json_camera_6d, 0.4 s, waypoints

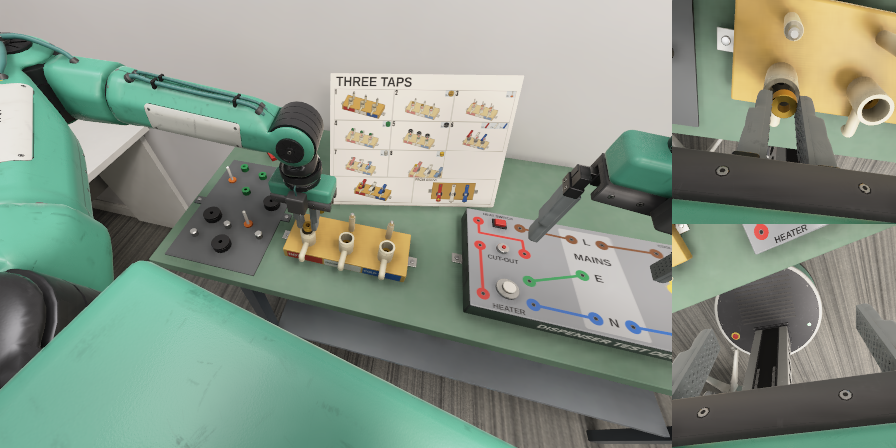R 286 26 306, 0 61 79, 90 34 -26, 110. L -58 -3 577, 0 62 79, 97 20 -16, 19. Base. Head 25 52. Camera 546, 0 -61 -79
{"right": {"position": [0.286, 0.026, 0.306], "rotation": [0.427, -0.714, 0.555, 0.904, 0.337, -0.263], "gripper": 0.110}, "left": {"position": [-0.058, -0.003, 0.577], "rotation": [0.255, -0.761, 0.597, 0.967, 0.201, -0.157], "gripper": 0.019}, "base": [0.000, 0.000, 0.000], "head": [0.441, 0.908]}

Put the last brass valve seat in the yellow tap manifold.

{"right": {"position": [0.286, 0.026, 0.306], "rotation": [0.427, -0.714, 0.555, 0.904, 0.337, -0.263], "gripper": 0.110}, "left": {"position": [-0.060, -0.001, 0.582], "rotation": [0.255, -0.761, 0.597, 0.967, 0.201, -0.158], "gripper": 0.017}, "base": [0.000, 0.000, 0.000], "head": [0.440, 0.908]}
